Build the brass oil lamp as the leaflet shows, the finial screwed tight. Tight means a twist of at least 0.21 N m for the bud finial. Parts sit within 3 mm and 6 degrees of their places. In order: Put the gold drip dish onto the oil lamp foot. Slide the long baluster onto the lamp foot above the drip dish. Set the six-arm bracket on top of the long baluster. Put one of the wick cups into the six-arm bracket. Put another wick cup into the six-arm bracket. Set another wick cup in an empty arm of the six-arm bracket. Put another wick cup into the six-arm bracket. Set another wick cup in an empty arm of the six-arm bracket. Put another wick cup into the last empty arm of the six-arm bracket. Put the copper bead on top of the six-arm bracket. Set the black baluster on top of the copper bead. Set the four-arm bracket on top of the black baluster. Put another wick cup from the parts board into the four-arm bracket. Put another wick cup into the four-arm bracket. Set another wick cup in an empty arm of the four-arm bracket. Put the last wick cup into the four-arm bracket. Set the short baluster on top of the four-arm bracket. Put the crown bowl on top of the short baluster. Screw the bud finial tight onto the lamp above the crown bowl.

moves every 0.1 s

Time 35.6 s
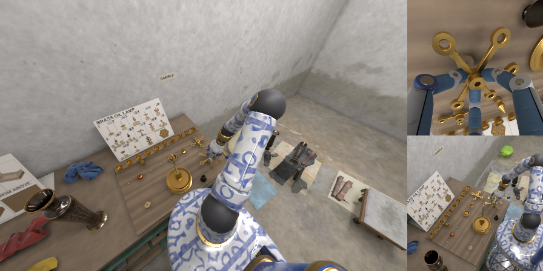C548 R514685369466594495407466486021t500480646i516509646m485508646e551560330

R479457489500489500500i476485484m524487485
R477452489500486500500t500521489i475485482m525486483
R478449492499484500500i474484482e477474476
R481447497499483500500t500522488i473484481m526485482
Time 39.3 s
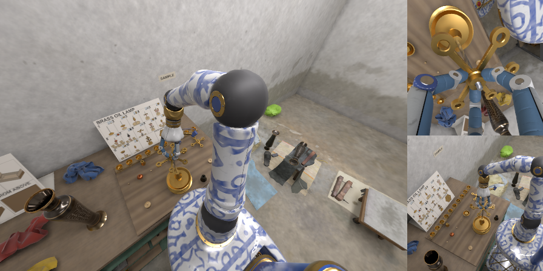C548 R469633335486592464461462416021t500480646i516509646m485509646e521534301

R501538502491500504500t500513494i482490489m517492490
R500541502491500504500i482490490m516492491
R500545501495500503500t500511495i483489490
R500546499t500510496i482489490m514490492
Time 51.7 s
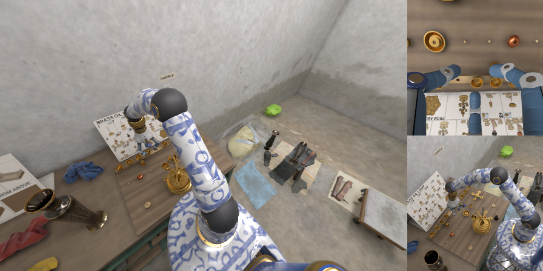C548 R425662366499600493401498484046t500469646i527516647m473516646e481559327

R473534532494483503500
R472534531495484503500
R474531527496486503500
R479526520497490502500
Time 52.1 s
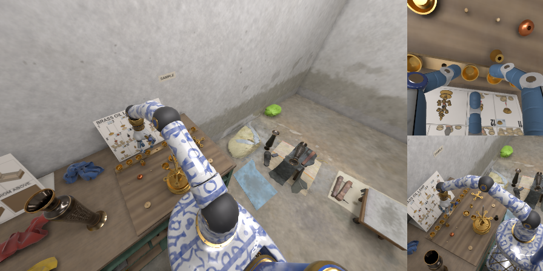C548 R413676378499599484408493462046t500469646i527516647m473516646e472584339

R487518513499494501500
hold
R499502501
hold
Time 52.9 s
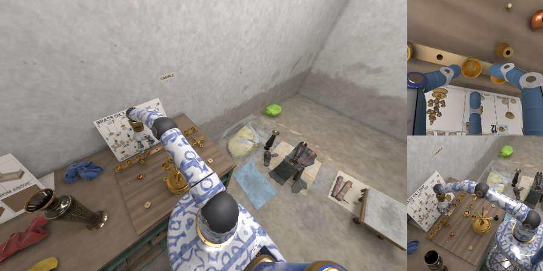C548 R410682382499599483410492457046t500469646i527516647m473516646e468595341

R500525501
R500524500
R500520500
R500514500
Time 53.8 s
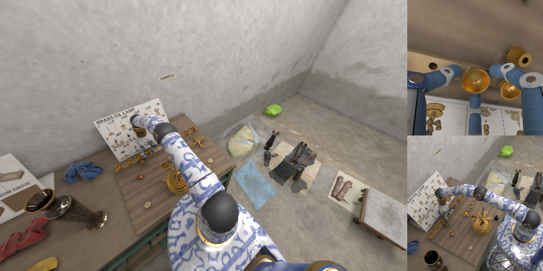C548 R410694382499599483410492457046t500469646i527516647m473515646e467603342

hold
Rt500504500i496497500m503498500
Rt500504501i496498500m503498501
Rm503498501
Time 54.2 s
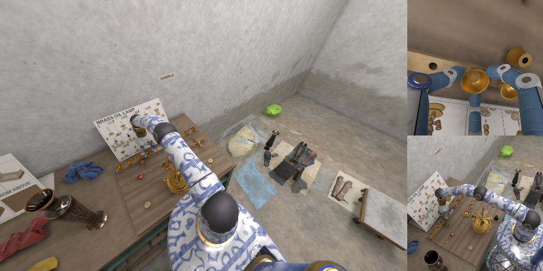C548 R410694382499599483410492457038t500473646i523513647m476513646e467603342

Rt500501500i497499499m501500500
Rt500504497i493496497m505497497
Rt500507497i490494496m508495496
hold
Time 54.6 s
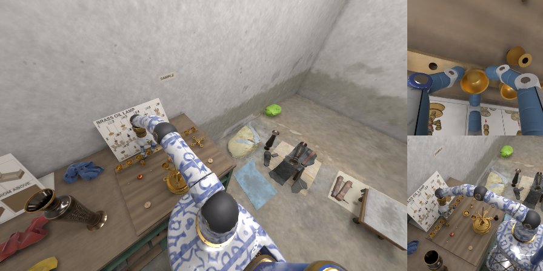C548 R410694382499599483410492457034t500475646i522512646m478512646e467603342

Ri492495497
R500499500m508496497
R500494500
R500487500
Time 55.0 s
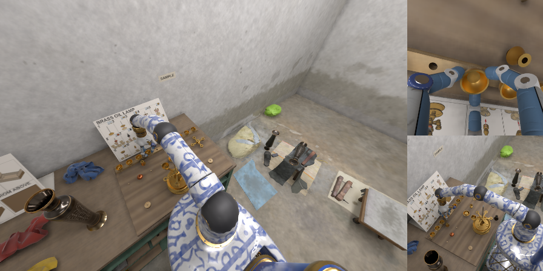C548 R410694382499599483410492457034t500475646i521512646m478512646e467602342

R500481500
R502477499
R512472494t500507497i491494496m509495496
R525469488t500508497i490494496m510495496
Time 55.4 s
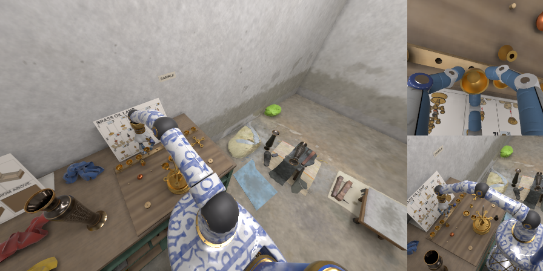C548 R411686381499599483410492458034t500475646i521512646m478512646e470592341

R535467485t500509496i489493495m511494495
R540468483499500500500
R544470482
R546471482
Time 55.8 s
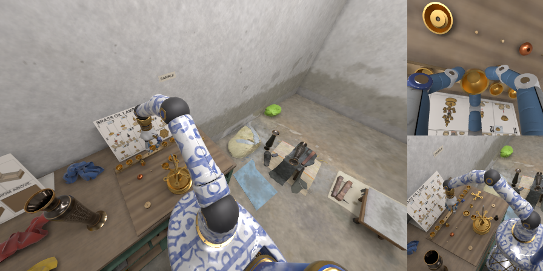C548 R428671374498599484410491458033t500475646i521512646m478512646e484569337

R546473483
R547476482
R548478481
R548479480499500499500
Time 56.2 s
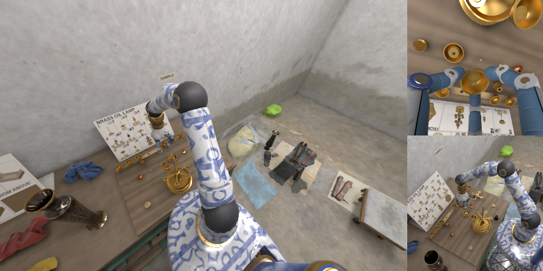C548 R448660366498599483410491458033t500475646i521512646m478512646e498552328

R548481479499501499500
R548483477499502499500
R548485475499502499500
R545487471499502499500
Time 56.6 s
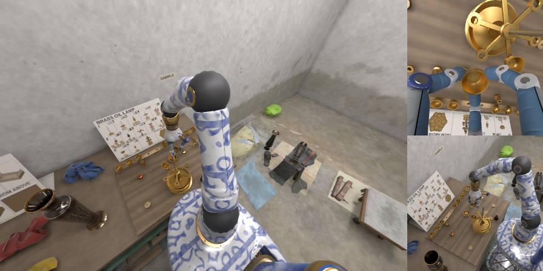C548 R469652357498599484409491460033t500475646i521512646m478512646e509541315

R542491466499502499500
R537495460499503499500
R525502455
R513508453499502500500
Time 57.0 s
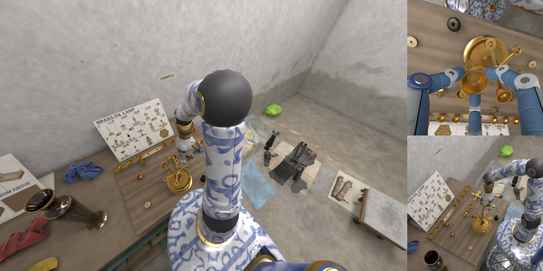C548 R484651340497599484407491464033t500475646i521512646m478512646e514533297

R503514462499502500500
R497517475
R496512488
hold
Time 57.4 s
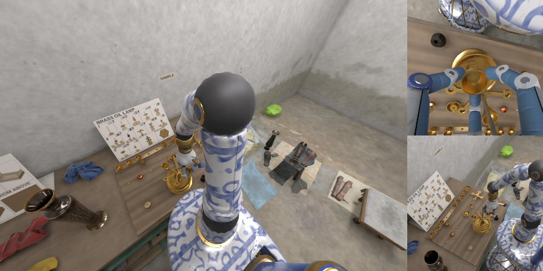C548 R484657328497599483407491465033t500475646i521512646m478512646e513532293

Rt500507497i491493496m508494496
Rt500506498i493495497m506495498
R500501500m506496498
R500507499i493495497
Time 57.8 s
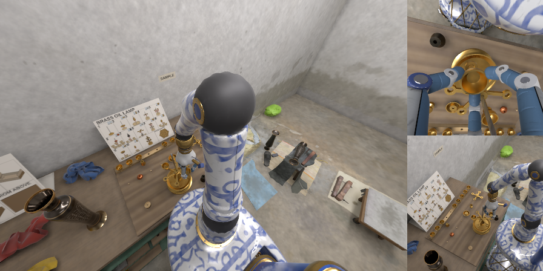C548 R484657328497598483407491465034t500474646i521512646m477512646e513532294

R500513499501500500500m507496497
R500514500
R500511500501500500500t500508498i492494497m508495497
R500510499t500509497i491494496m509495496
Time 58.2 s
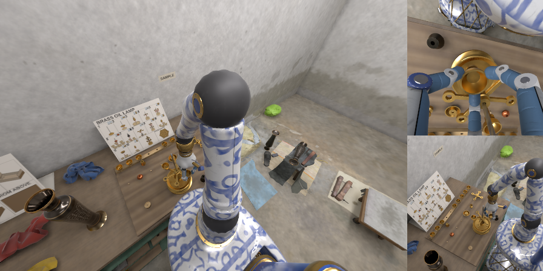C548 R484662328497599484407491465034t500474646i521512646m478512646e513534299

R500509500t500508497i492494497m508495497
R500505500t500506497i493495497m507496497
R500501500
hold
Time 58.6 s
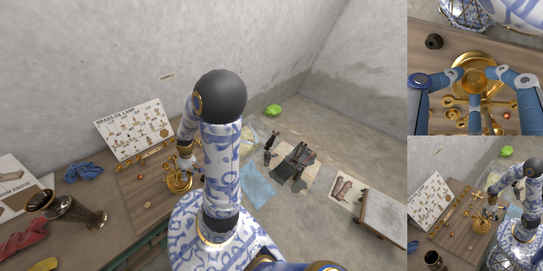C548 R484665328497599484407492465034t500475646i521512646m478512646e512535301

hold
Rt500505499i495496498m505497498
Rt500502500i498499500m502499500
Rt500499500i501500500m499500500
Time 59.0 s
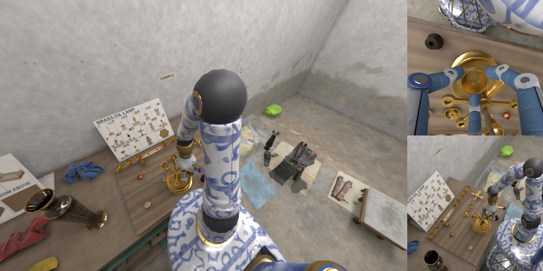C548 R484665328497599484407492465035t500474646i522512647m477512646e512535301

Ri501501500m499501500
Rt500498500i501501500m498501500
Rt500498500i502501500m498501500
Rt500497500i502501500m498501500
Ri504502500m498501500
Rt500498500i503502500m498502500
Ri502502500
R500499500
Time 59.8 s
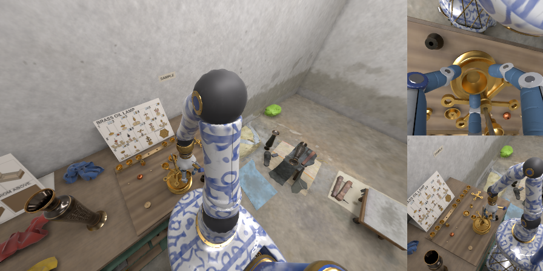C548 R484665328497599484407492465045t500469646i527515647m473515646e512535301

R500490500
R501480502500501500500
R506476515501506500500t500499500
R510477531501511499500
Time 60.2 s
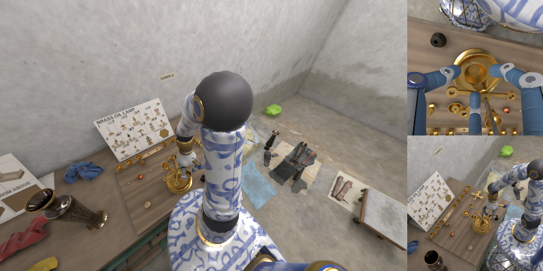C548 R484659329497599485406492467046t500469646i527515647m473516646e513533295

R505481543501515499500
R495486548502518499500
R480496546503520499500
R468505542503522499500
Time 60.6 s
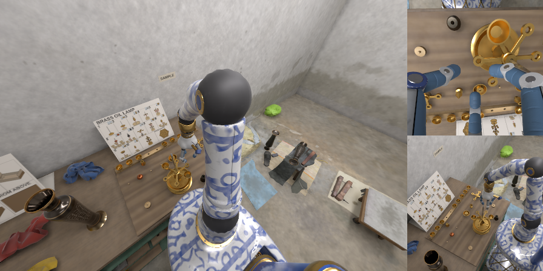C548 R484652348495599488401494490047t500468646i527515647m473516646e513535303

R461513538503523498500
R459517535503523498500
R458520533503524499500
R459521533503524499500
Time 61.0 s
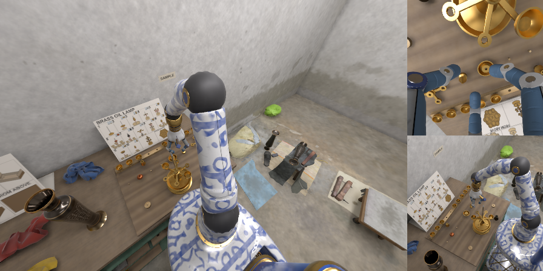C548 R466659366495600493404497529047t500468646i527516647m473516646e504543318

R460522534503524498500
R461523535503523498500
R463523536503522498500
R465523538502522498500
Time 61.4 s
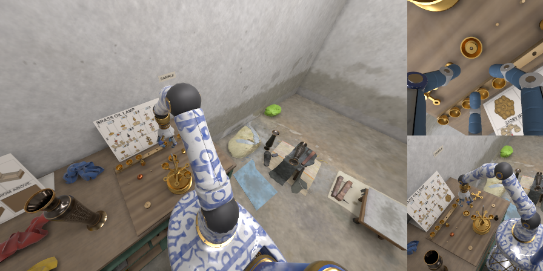C548 R449668381497600497420500559047t500468646i527516647m473516646e490557330

R466523540502521498500
R469523539502518499500
R476521533502514499500
R484517525502510499500
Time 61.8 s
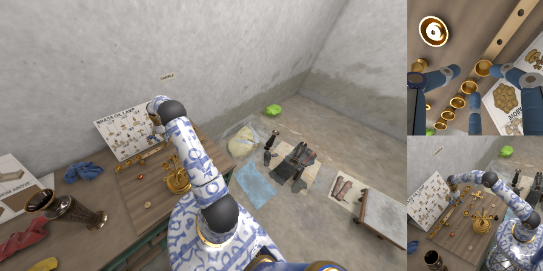C548 R438677395500600498437501577047t500468646i527516647m473516646e478576339

R491510514
R496504504501501501500
hold
hold
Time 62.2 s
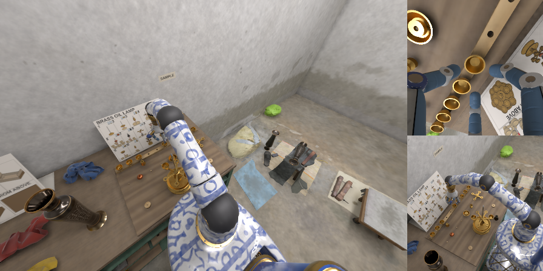C548 R434680400500600499442501581047t500468646i527516647m473516646e476582341

R500510500
R500520500
R500524500
R500523500
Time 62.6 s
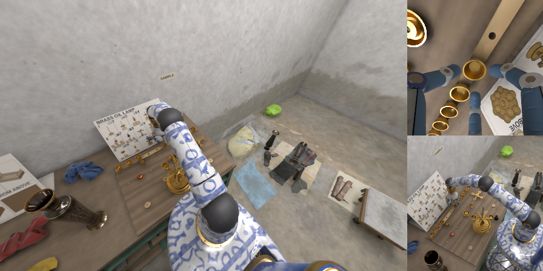C548 R434687400500600499442501581047t500468646i527516647m473516646e475585342

R501519500
R501515500
R500508500
hold
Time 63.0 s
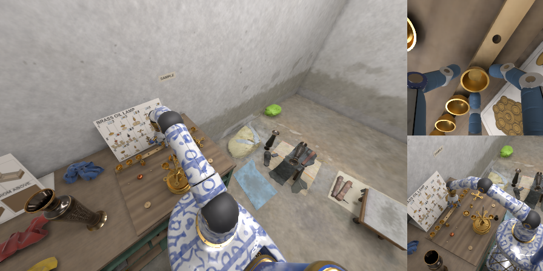C548 R434694400500600500442501581047t500468646i527516647m473516646e474589343

R500500500
Rt500502500i497498499m502499500
Rt500504500i495497499m504498500
Rt500504500i496498500
Rt500504500i496498500m504498500
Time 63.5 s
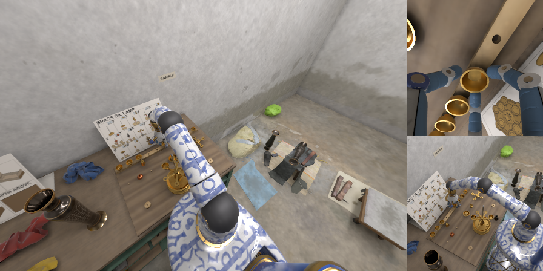C548 R434694400500600500442500581040t500472646i523513646m476514646e474589343

Rt500504500m504498500
Rt500502500i499500500m501499500
Rt500503499i495497498m504498498
Rt500506497i490494496m508495496
Rt500509496i487492494m512493495
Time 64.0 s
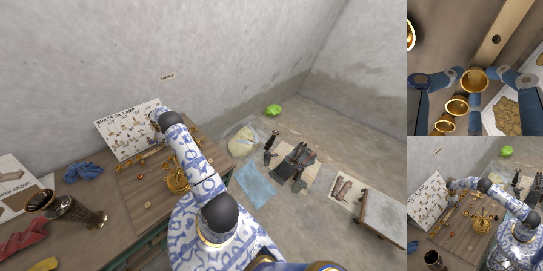C548 R434694400500600500442500581035t500474646i522513646m478513646e474589343

Ri488493495m511494496
hold
hold
R500493500
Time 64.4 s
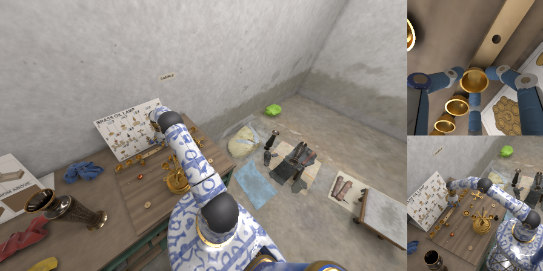C548 R434694400500600500442500581034t500474646i521512646m478512646e474589343

R500487500
R500481500
R501478498
R508475488
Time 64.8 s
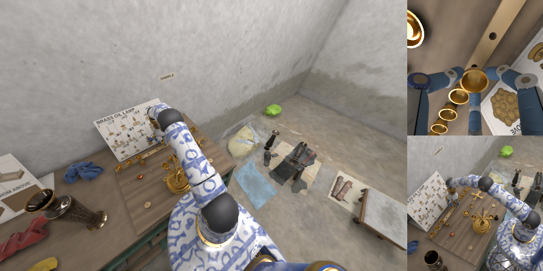C548 R434688401500600500442500581034t500474646i521512646m478512646e475584341

R515474477
R520470471
R521467469
R518464470
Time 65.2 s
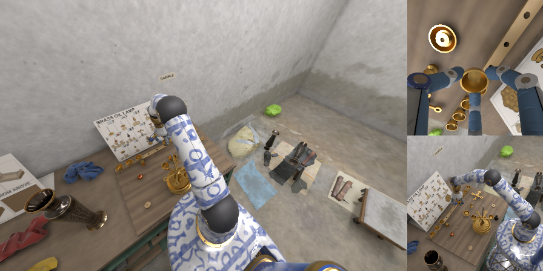C548 R441676391500600501442499581034t500474646i521512646m478512646e481566333

R516463471499501499500
R518470467499502499500
R522479463499503499500
R526484459499503499500
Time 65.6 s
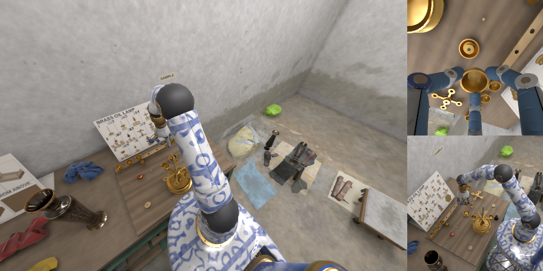C548 R449662377500600501443499582034t500474646i521512646m478512646e488550321

R527488458499503500500
R527490458499504500500
R527492459499503499500
R522495466499502499500
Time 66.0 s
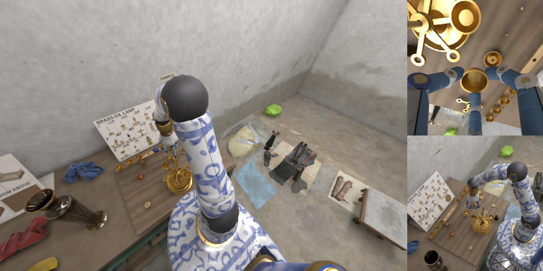C548 R462657357500600501448499585034t500474646i521512646m478512646e497539307

R516498476
R509500487499501499500
hold
hold
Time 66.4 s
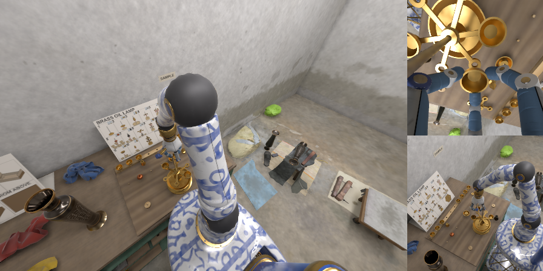C548 R467656351500600501449500586034t500474646i521512646m478512646e500537302

R500499500499500500500
R500499500
hold
hold
hold
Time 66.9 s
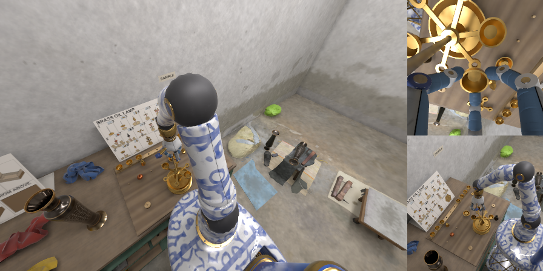C548 R467656351500600500449500586034t500474646i521512646m478512646e500537302

R500507500
R499514500501500500500
R499515500
R500512499
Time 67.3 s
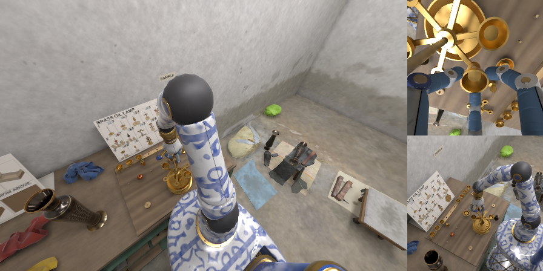C548 R466660351500600500449500586034t500474646i521512646m478512646e498538305

R501510499
R500509500
R500505501
hold
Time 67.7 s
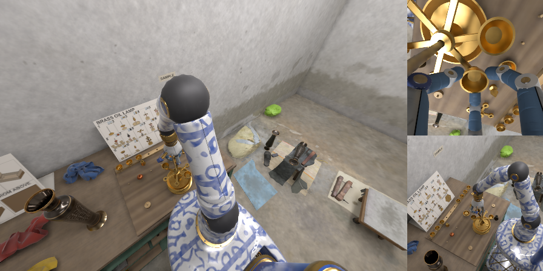C548 R466665350500600500449500586034t500474646i521512646m478512646e496539307

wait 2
Rt500504499i494497498m506497498
Rt500501500i499500500m501500500
Rt500499500i501500500m499500500
Rt500498500i501501500m499501500
Rt500498500i502501500m498501500
Rt500497500i502501500m498501500
Rt500498500i502501500m498501500
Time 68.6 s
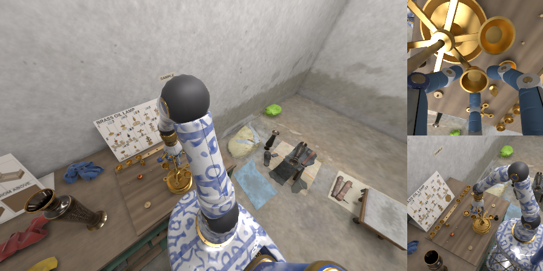C548 R466665351500600501449500586041t500470646i524514646m475514646e496539307

Ri503502500m497502500
Rt500499500
Rt500499500i502501500
R500495500t500499500
